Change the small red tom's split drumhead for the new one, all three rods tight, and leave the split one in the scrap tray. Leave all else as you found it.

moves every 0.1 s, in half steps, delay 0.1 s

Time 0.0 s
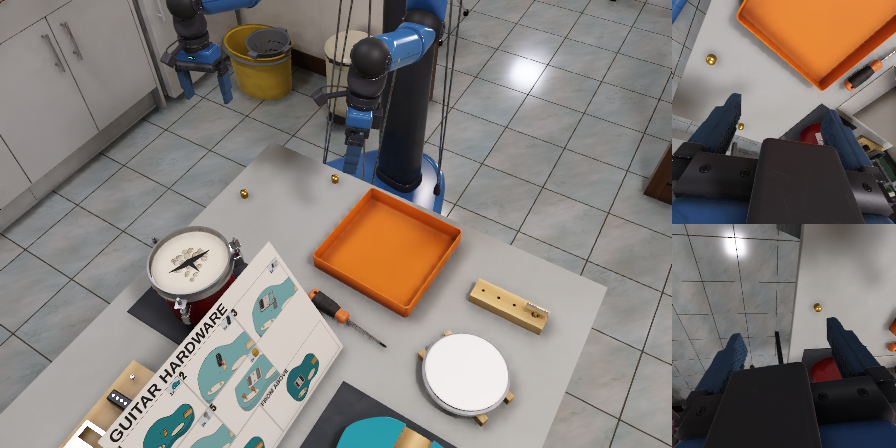C552 R418725525505599485594490468094e454686601 L502724472482597484496483402094e546695549

hold
B499503500
B497511499
B495522499
B492531499
L510502494 B490537498
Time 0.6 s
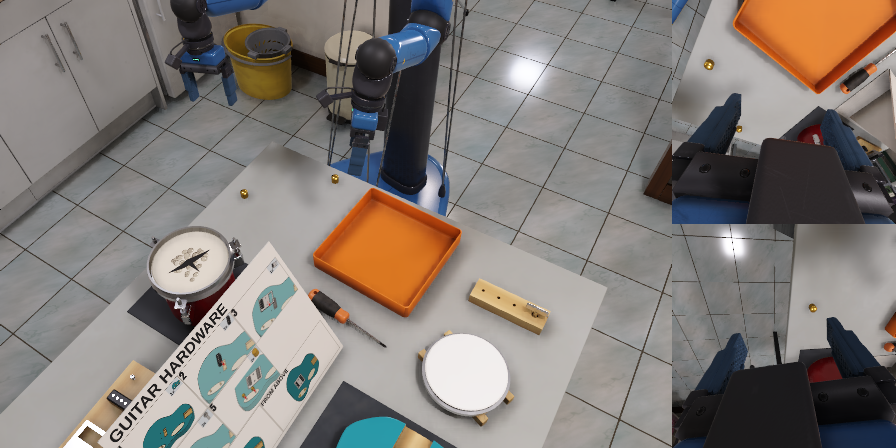C552 R426725520505599484594490468094e461686597 L510724467482597484495482402094e553695544

B489541498
B490542498
B490539498
R495500503 B492533498
B494525499
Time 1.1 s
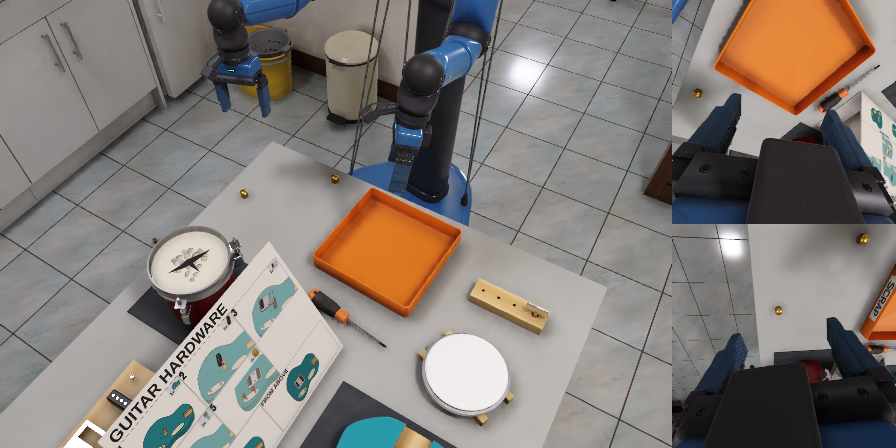C552 R446724510504599485594491467094e481686587 L529724456481597484495483402094e572695533

B496515499
hold
hold
hold
hold
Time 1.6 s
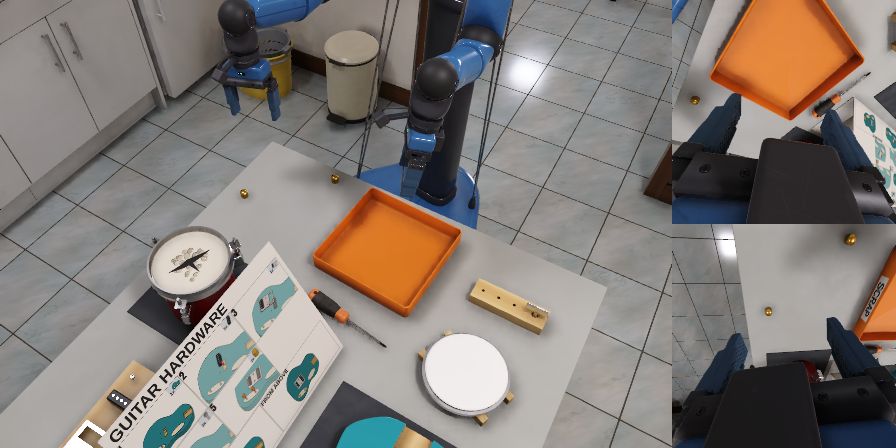C552 R447725509505599484594490467094e484686585 L530724455481597484494483402094e575695531

hold
hold
hold
hold
hold
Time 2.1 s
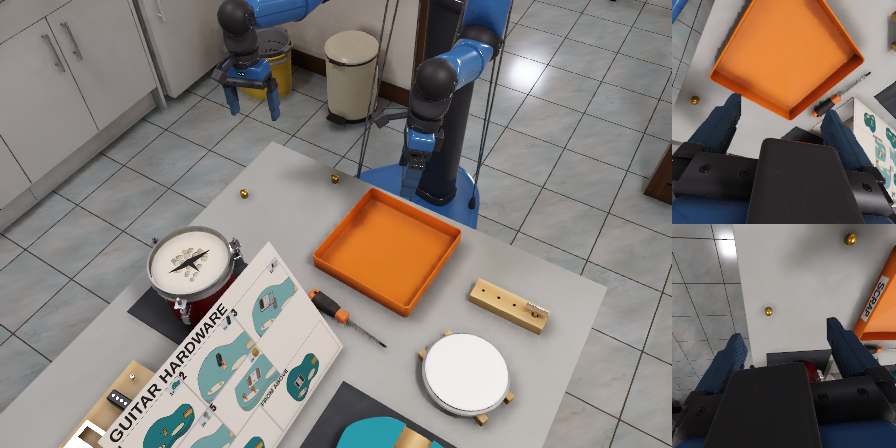C552 R448724509505599485594490467094e484686585 L531724455481597484494483402094e575695531

hold
R498502501 L498500501
R500510500e500510500 L500510500e500510500
R502522499e500524500 L502524499e500524500
R502536499e500536500 L502538499e500536500
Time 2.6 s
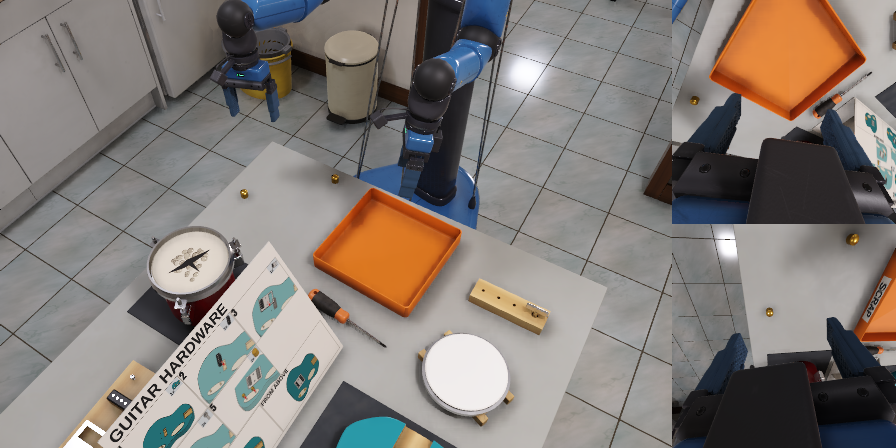C552 R447727509505599484594490467094e484688585 L531727455481597484494483402094e575697531

R500546500e501542502 L500548500e501540502
R500550500e501542502 L500550500e502542503
R500544500e501542502 L500542500e501542502
R501542502e500542500 L501540502e500542500
R501540502e500542500 L501540502e500542500
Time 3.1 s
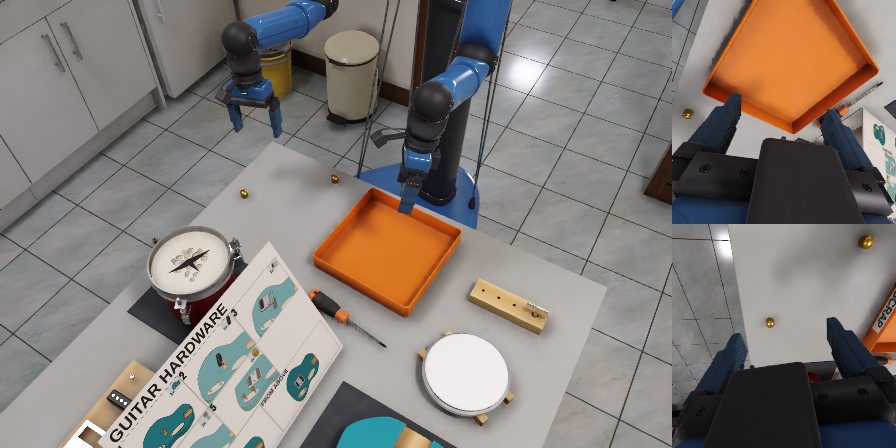C552 R447740509505599485594490467094e484700585 L531740455481597484494483402094e576708532

R500540500e500542500 L500542500e500542500
R500538500e500540500 L500540500e500542500
R500540500e500540500 L500540500e500540500
R500540500e500540500 L500538500e500540500
R500534500e499540498 L500534500e499540498
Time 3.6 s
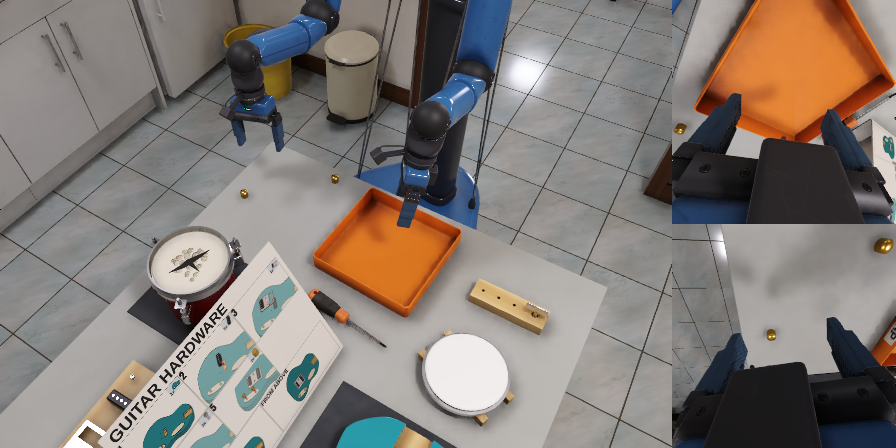C552 R447751509505599485594490467094e484711585 L531751455481597484494483402094e576720532

R500522500e498536497 L500524500e498538497
R500510500
hold
hold
hold
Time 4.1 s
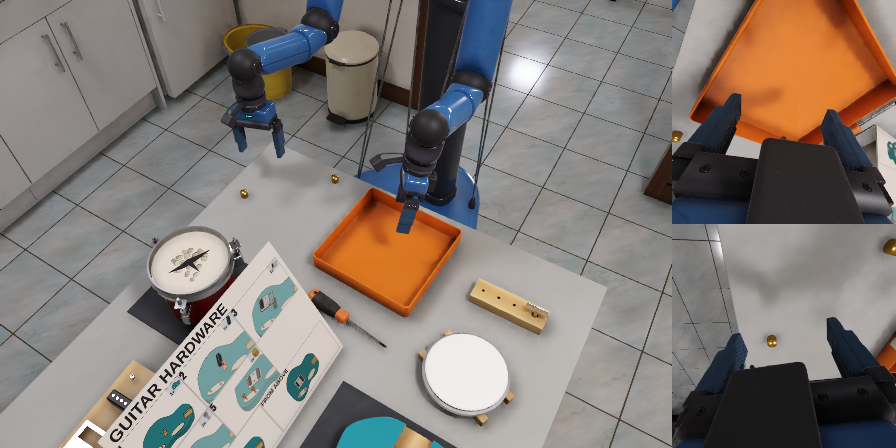C552 R447754509505599484594490467094e484716585 L531754455481597484494483402094e575724531

R501500502
L503500498498500501460
L522496485483502503460
L544490468467506503460
L573484443457512497500
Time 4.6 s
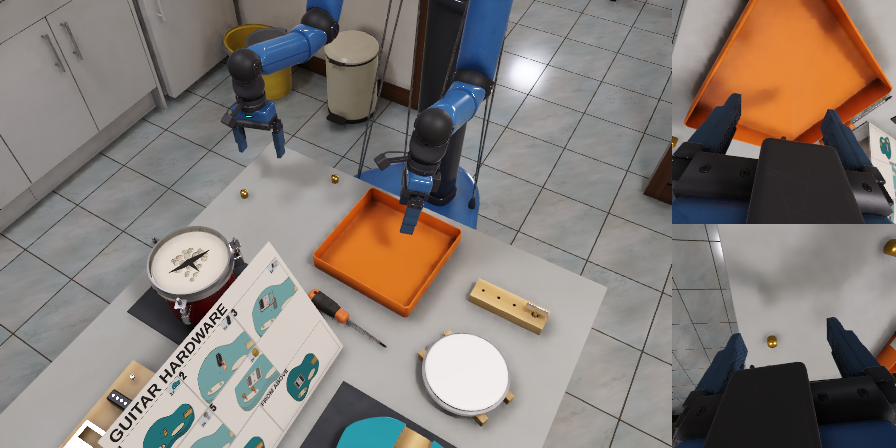C552 R447755509505599485594490467094e484716585 L535753451480594473493471405092e578725536

L594482419453516490460
L601494406462516482460
L598510401478516473471
L594524399495516471500
L591530400508514473500
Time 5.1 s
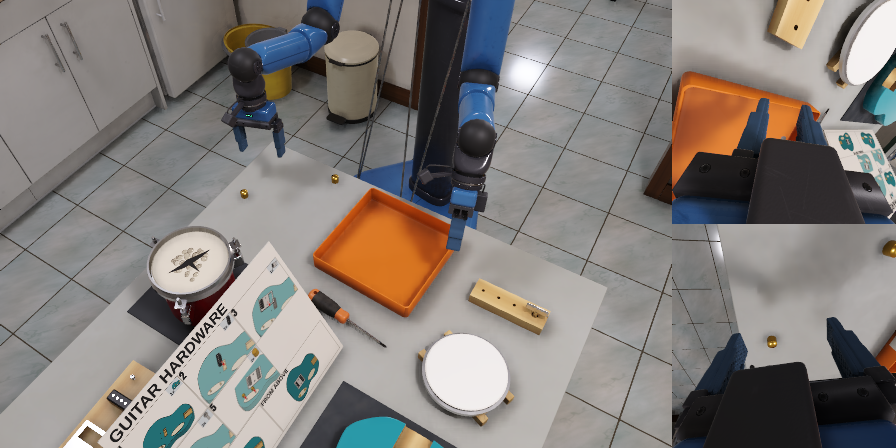C552 R447754509505599484594490467094e484716585 L564755424490588453468452418034e580725531

L591530405518514476500
L592526411527514478500
L590516424531514482500
L585508438534514488500
L577496454537514493500
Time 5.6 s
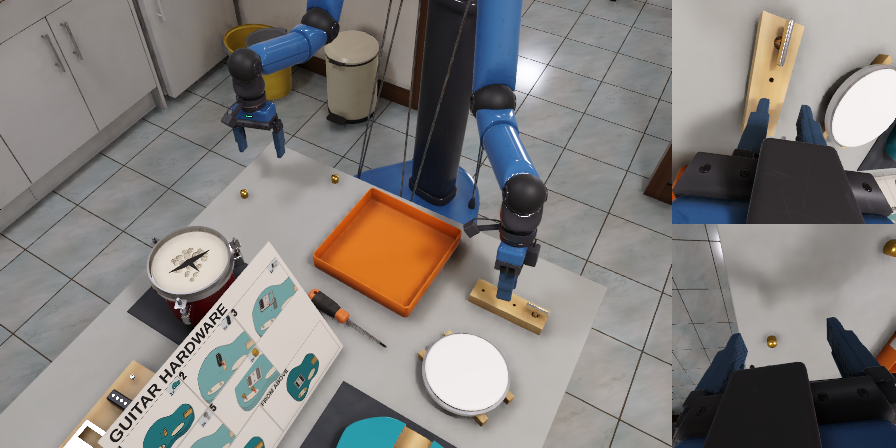C552 R447754509505599484594490467094e484716585 L588760403500598479451482415034e584712498

L569488468537512497500
L550490483531508498500
L534498495521506500500
L516500500512504500500
hold
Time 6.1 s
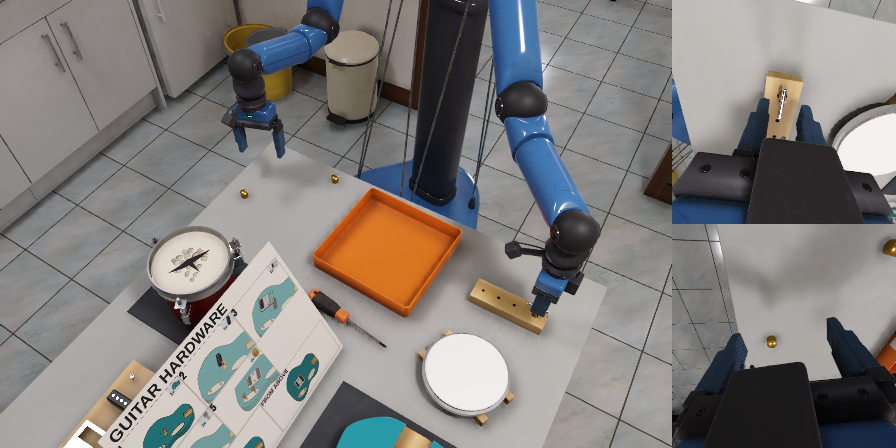C552 R447754509505599485594490467094e484716585 L598759399500600501445500416034e590696479

hold
hold
L497526502497498499500
L493550504497496499500
L493550504
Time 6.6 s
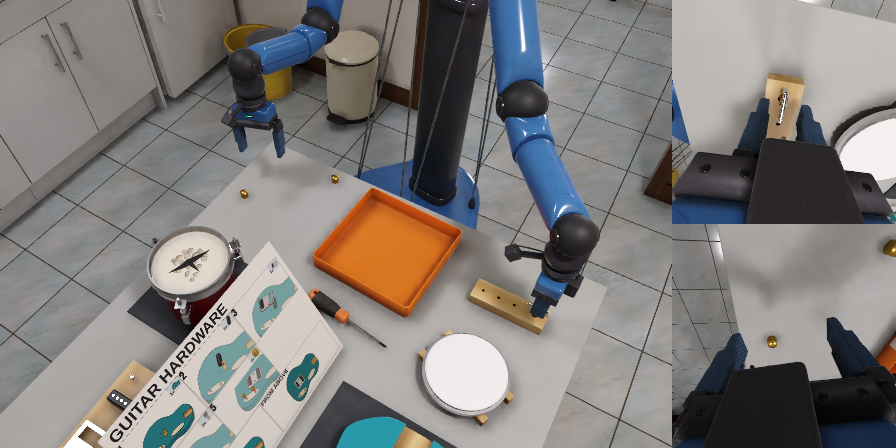C552 R447754509505599485594490467094e484716585 L597764400500600500447500415034e589697479

L497536499500500500466
L500520500
hold
hold
hold
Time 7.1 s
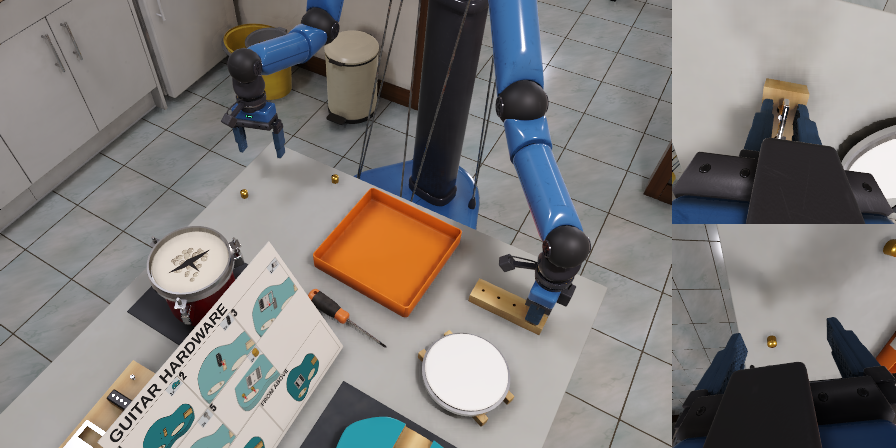C552 R447754509505599484594490467094e484716585 L597770400500600500447500416009e589696478

hold
L500496500
L500480500
L500462500
L500454500
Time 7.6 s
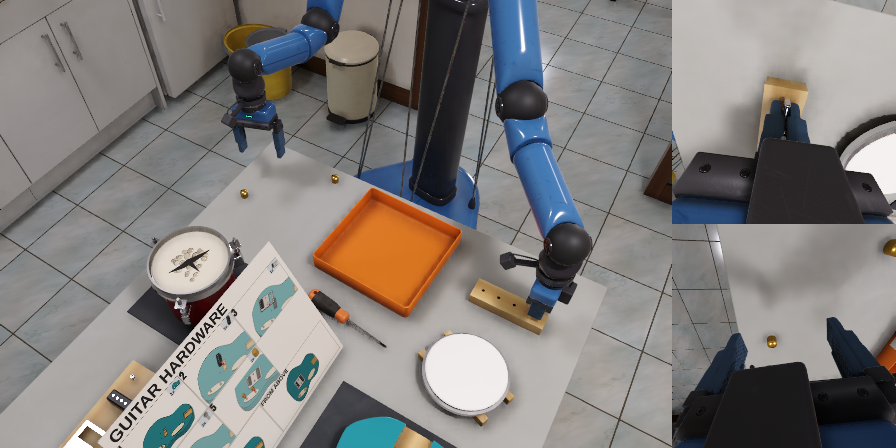C552 R447755509505599485594490467094e484716585 L597765400500600500447500415008e589697479

L501458502
L501474502
hold
L500498500
hold
hold
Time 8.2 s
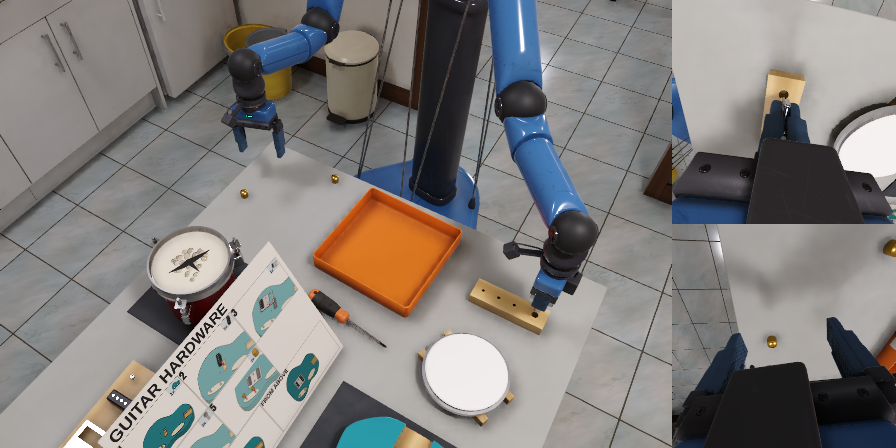C552 R447755509505599485594490467094e484716585 L597760400500600500447500415008e589697480

R500492500e500492500 L500492500e500494500
R500476500e500478500 L500476500e500480500
R500462500e500464500 L500460500e501466502
R501452502e499458498 L501452502e499460503
R501448502e499458498 L501450502e499460503
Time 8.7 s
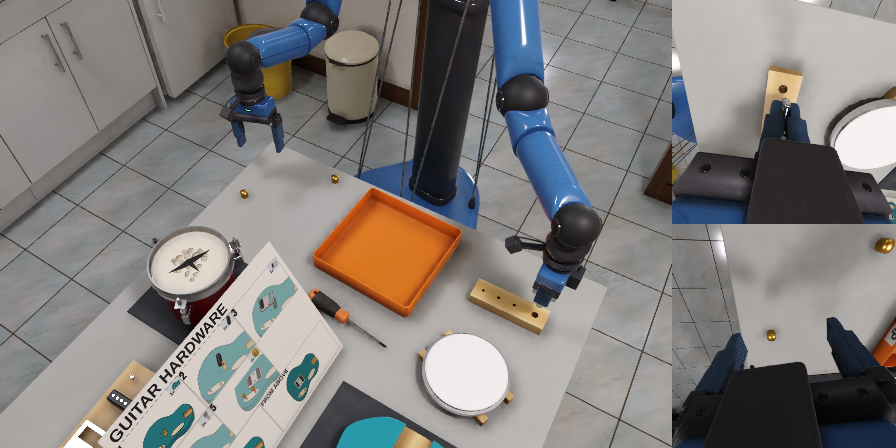C552 R447745509505599484594490467094e484709585 L597751400500600500447500415008e589691480

R500454500e499460498 L500454500e500462500
R500462500e500462500 L500460500e500462500
R500464500e500462500 L500464500e500462500
R500462500e500462500 L500462500e499462503
R500462500e500460500 L500460500e501462502
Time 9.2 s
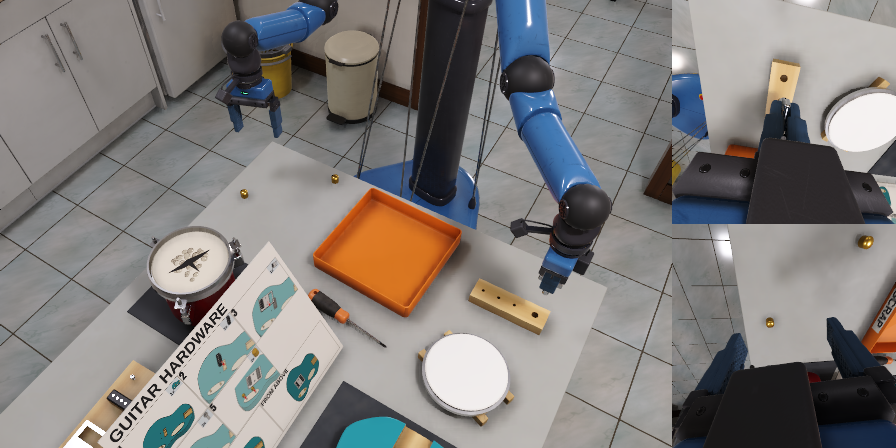C552 R447734509505599485594490467094e484698584 L597739400500600500447500415008e589680480

R501460502e500460500 L500460500e501462502
R499464503e501462502 L500464500e500462500
R499476503e502464503 L500476500e500462500
R500490500e501478502 L500490500e499478503
hold
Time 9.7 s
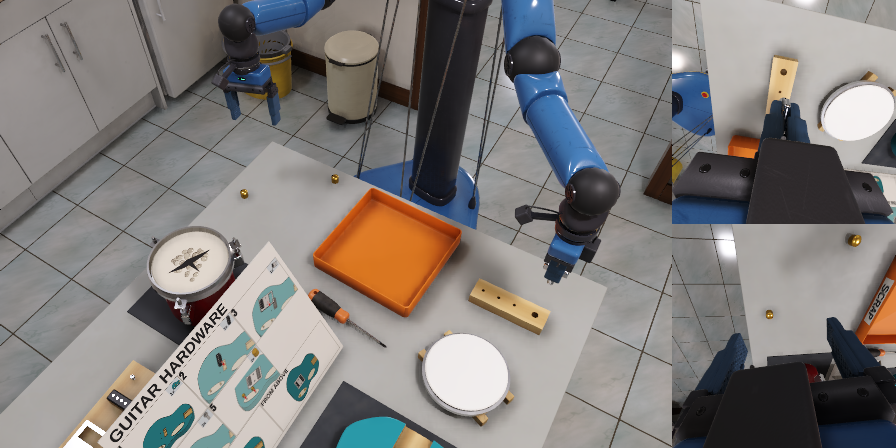C552 R447728509505599485594490467094e484689585 L597733400500600500447500415008e589671480

hold
hold
hold
hold
B500496503
B501489508
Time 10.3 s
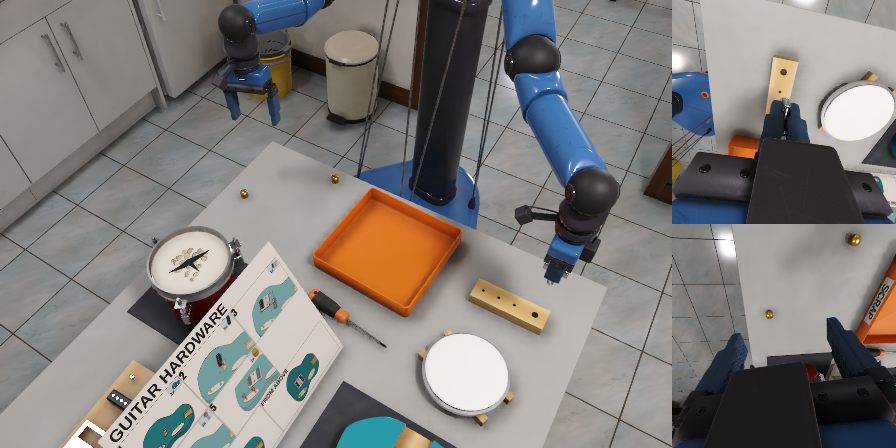C552 R447728509505599485594490467094e484689585 L597733400500600500447500415008e589671480

B502481512
L496494505 B503473516
B504466521
B506460526
B507454530
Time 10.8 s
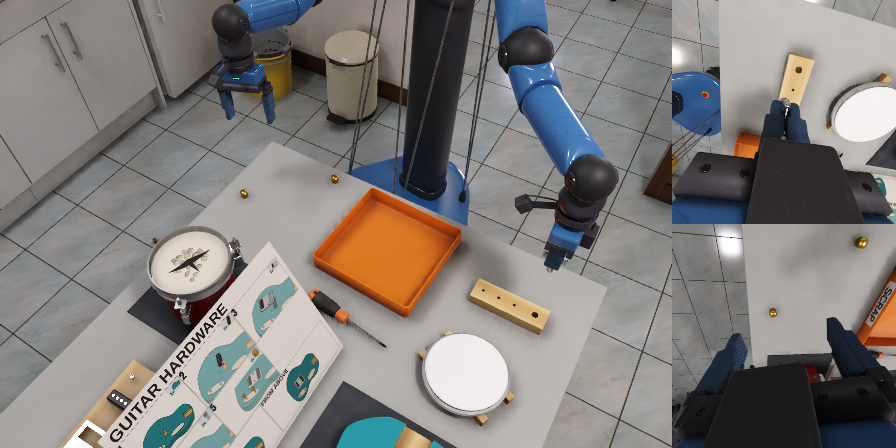C552 R441728511506599485596490474094e472689589 L598733413500600500453500412008e584671492

B507449533
B507444536
B508440539
B509436542
B510433543
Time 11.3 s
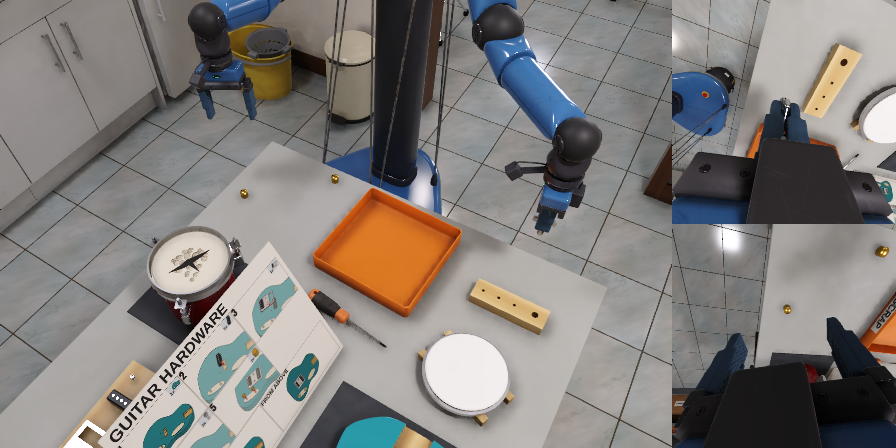C552 R429728513508599486599491488094e448689595 L598733439500600500466500406008e573671515

B510431544
B510430545
B510431545
B511431545
B510432544
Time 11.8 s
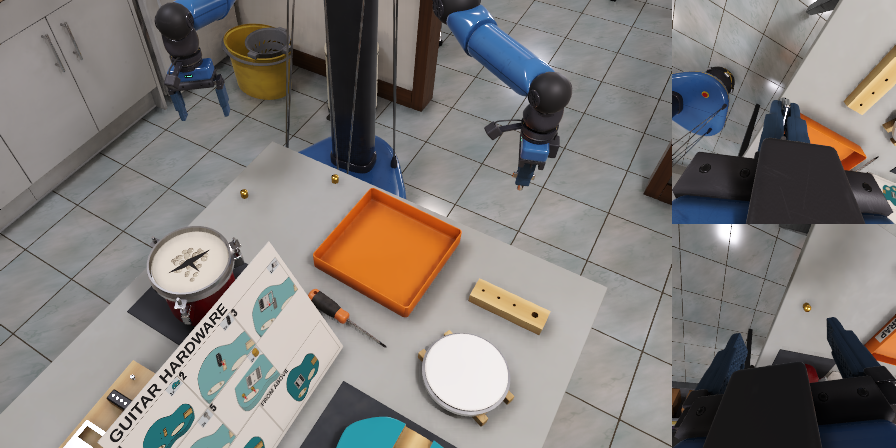C552 R412728513510599487599490505094e418689597 L592733469500600500483500402008e555671540

B509434543
B509437541
B509441538
B507445535
B506450532
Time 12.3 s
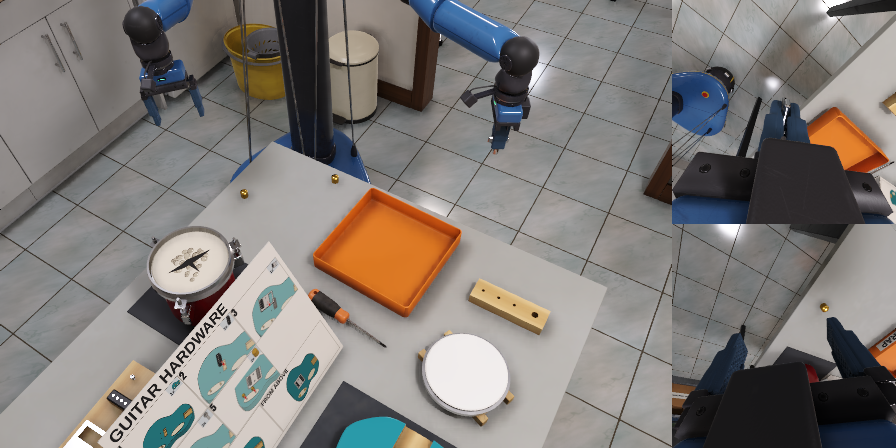C552 R399728511512599489598490519094e391689595 L583733493500600500496500400008e535671559

B506456528
B505462525
B504469520
B503477515
B502484511
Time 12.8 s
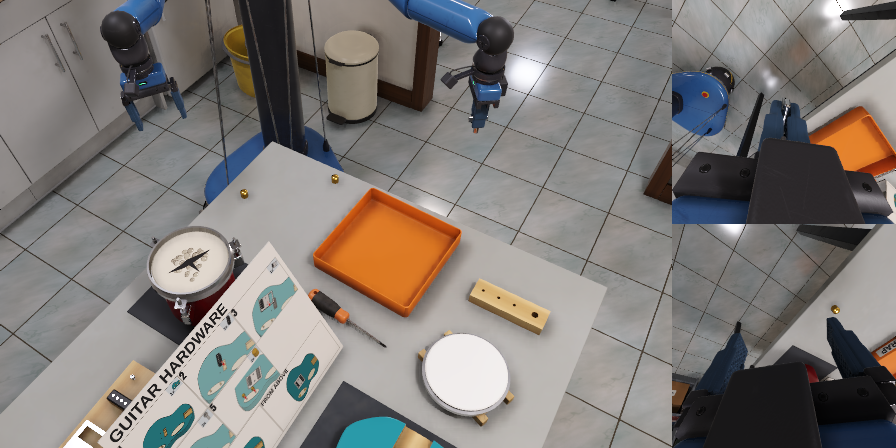C552 R390728509513599490595490529094e376689592 L575733508500600500506500400008e522671568

B501491506
B500496502
B502497503
B505493506
B508489508
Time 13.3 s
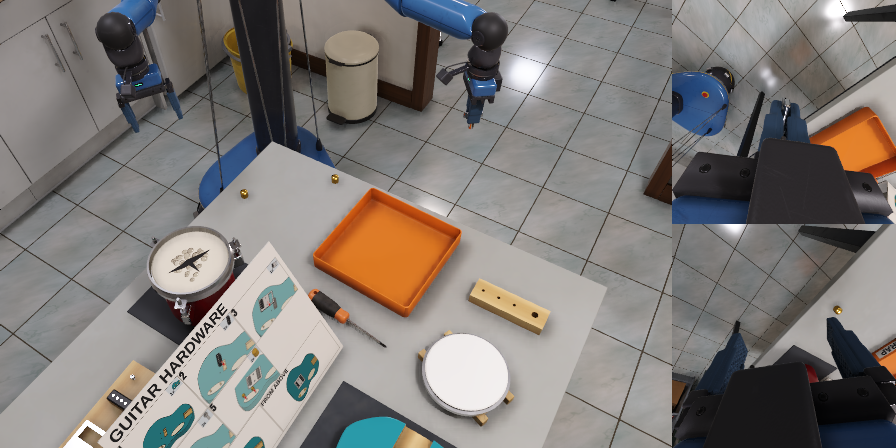C552 R390728508513599490595491530094e373689590 L575733511500600500508500400008e520671570

B511485511
B514481514
B516477517
B518474519
B521471522
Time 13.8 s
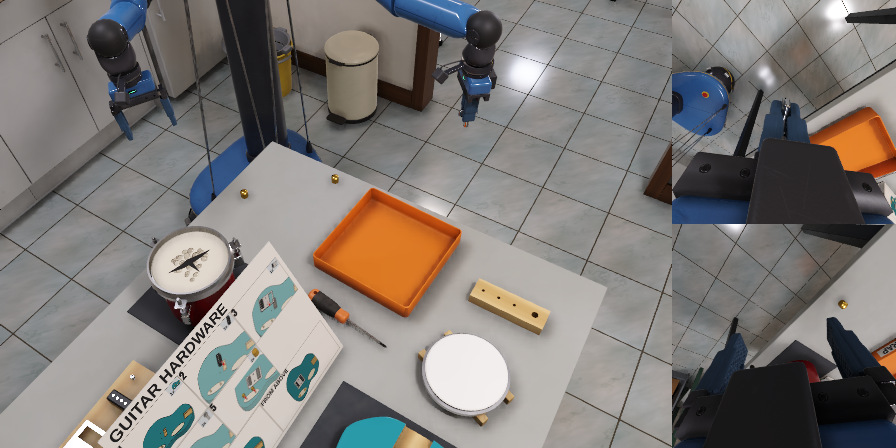C552 R386728500514599491593490535094e364689581 L571733513500600500513500401008e512671569

B524468525
B526465527
B528462529
B530460531
B532457533
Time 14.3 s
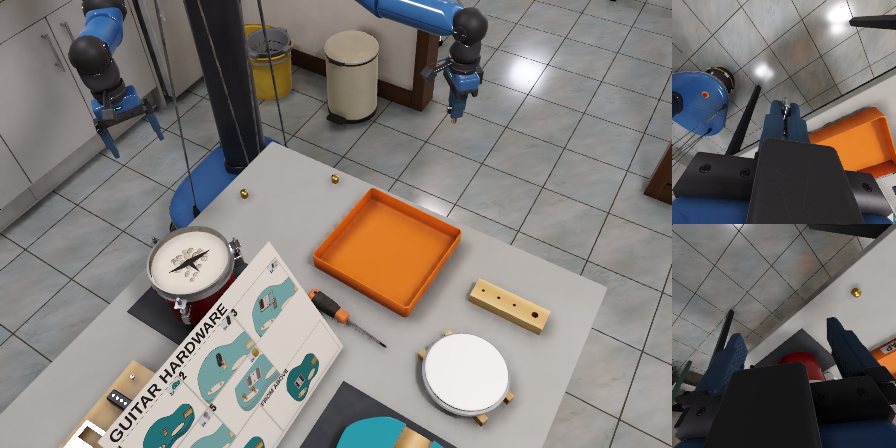C552 R381728485514599493589490544094e350689562 L563733516500600500523500403008e499671566

B533456534
B534455535
B535453536
B536451538
B537451538
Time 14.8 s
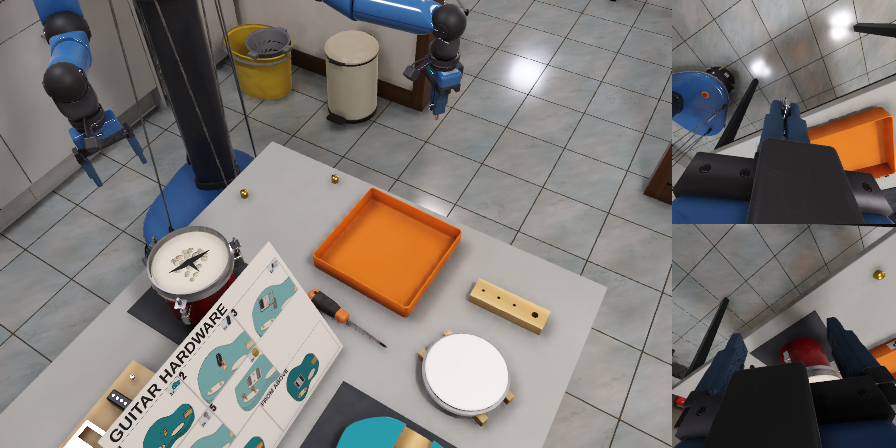C552 R376728464515599495582490556094e335689536 L553733520500600500536500407008e482671560

B537451538
B537451538
B537450539
B537451538
B536452537
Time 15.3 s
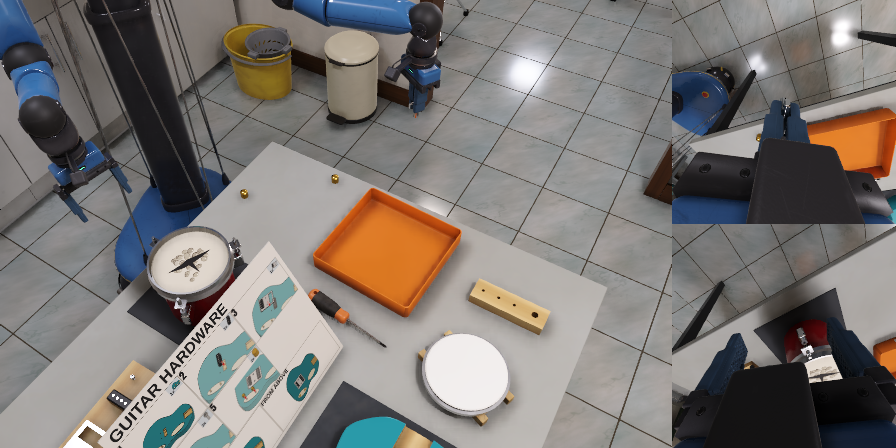C552 R374728439516599497572490569094e323689506 L539733522500600500551500414008e465671551

B535453536
B534454535
B533455534
B532458533
B530460531
